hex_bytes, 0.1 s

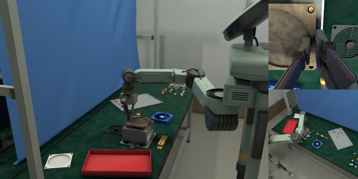R -39 590 1280, 0 100 0, -94 0 35, 7. Base. Camera 712, -1 31 95, 100 2 0

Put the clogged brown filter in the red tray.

89F7E57527F97FE7C8F62800800800
